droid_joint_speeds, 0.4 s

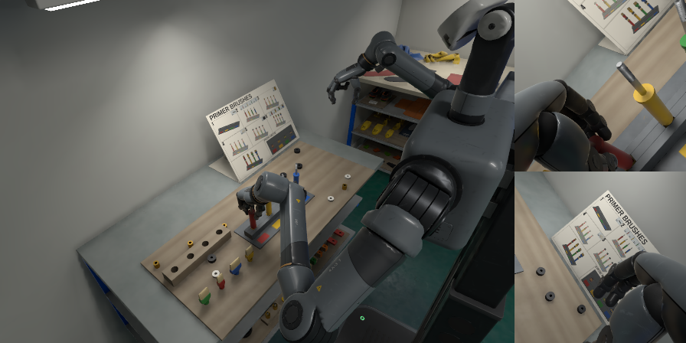R joints -7 61 28 138 74 -87 12, 443 -345 313, 0 0 -100, 94 35 0, 55, tips 17 10 124, 27 81 125, 6 81 125, -13 40 67. L joints 15 49 -42 125 19 -68 42, 515 141 109, 5 4 -100, -95 31 -3, 16, tips 17 -30 123, 25 -61 124, 6 -64 125, -14 -43 56. Torso joints 750. Camera 38 711 875, 48 -61 -63, -81 -58 -6

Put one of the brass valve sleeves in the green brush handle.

[-0.26, -0.22, -0.23, 0.08, 0.04, 0.23, -0.73, 0.62, 0.000, 0.009, -0.001, 0.000, -0.009, -0.001, 0.000, -0.009, -0.001, 0.000, 0.000, 0.000, 0.07, 0.07, 0.15, 0.15, 0.18, -0.19, 0.01, 0.68, -0.001, 0.014, 0.000, 0.003, -0.022, 0.001, 0.000, -0.015, -0.003, 0.000, 0.005, 0.018, 0.000]
